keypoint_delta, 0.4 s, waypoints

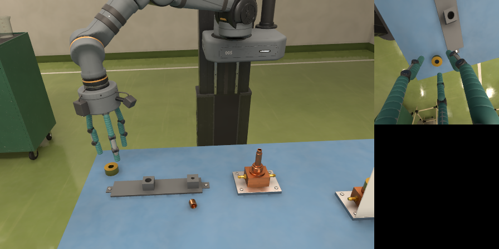R -232 467 669, 5 100 -3, 43 -5 -90, 70. Base. Camera 554, -2 50 86, 100 3 0

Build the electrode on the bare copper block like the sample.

R483527499479496502497504512 B500500500
